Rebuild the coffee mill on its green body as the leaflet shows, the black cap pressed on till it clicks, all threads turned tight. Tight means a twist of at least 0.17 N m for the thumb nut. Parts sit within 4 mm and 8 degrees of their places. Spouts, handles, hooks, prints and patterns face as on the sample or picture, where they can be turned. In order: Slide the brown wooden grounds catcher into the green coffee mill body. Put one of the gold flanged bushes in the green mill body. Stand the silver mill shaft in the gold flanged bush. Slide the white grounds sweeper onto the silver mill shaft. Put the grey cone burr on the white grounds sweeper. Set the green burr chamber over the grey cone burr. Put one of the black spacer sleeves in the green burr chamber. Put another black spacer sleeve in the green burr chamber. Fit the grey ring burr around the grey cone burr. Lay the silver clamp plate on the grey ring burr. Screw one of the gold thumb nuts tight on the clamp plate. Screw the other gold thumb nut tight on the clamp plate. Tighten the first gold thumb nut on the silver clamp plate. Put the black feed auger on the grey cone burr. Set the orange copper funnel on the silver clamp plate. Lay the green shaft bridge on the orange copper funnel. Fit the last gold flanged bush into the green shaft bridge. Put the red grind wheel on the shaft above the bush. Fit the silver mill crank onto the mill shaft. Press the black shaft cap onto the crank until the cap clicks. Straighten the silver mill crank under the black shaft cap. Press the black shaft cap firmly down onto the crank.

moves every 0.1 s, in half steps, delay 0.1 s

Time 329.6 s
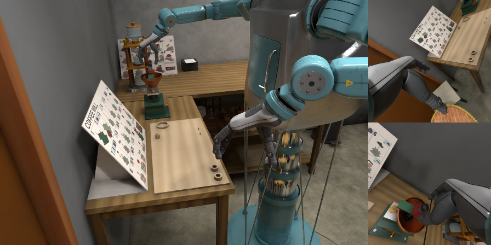C527 R451578570500600500400500506032t515514625i515580626m507543574e541527601 L531587375500600500594500465096t515512623i521394624m504394625e621532345

R501458497
R504458492
R514460474
R522462456
R525472453
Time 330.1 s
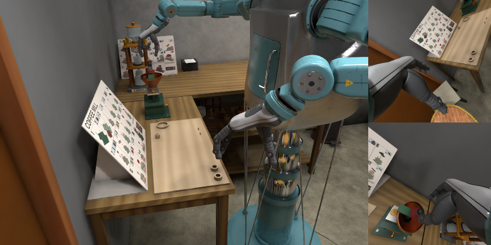C527 R453568566500600500400500506032t515514625i515580626m507543574e541525601 L531587375500600500594500465096t515512623i521394624m504394625e621532345

R520482461e496492499
R511492477
hold
R500500500
hold
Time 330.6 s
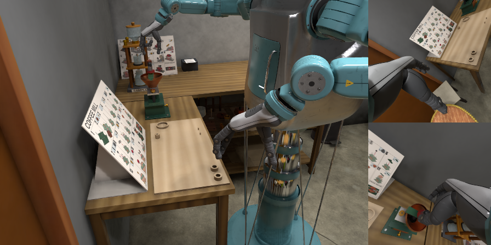C527 R456564559500600500400500506032t515514625i515580626m507543574e540524601 L531587375500600500594500465096t515512623i521394624m504394625e621532345

hold
hold
hold
hold
hold
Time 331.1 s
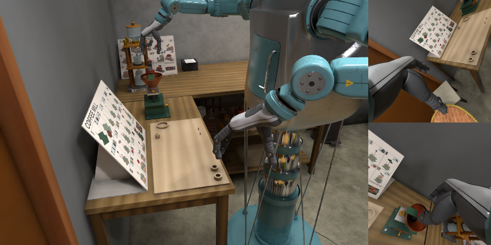C527 R456564559500600500400500506032t515514625i515580626m507543574e540524601 L531587375500600500594500465096t515512623i521394624m504394625e621532345

hold
hold
hold
hold
hold
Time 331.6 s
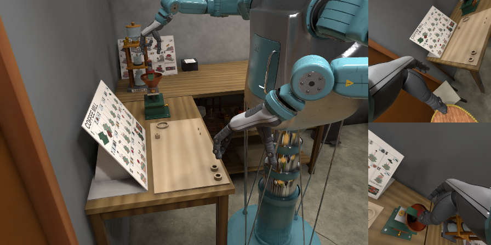C527 R456564559500600500400500506032t515514625i515580626m507543574e540524601 L531587375500600500594500465096t515512623i521394624m504394625e621532345

done
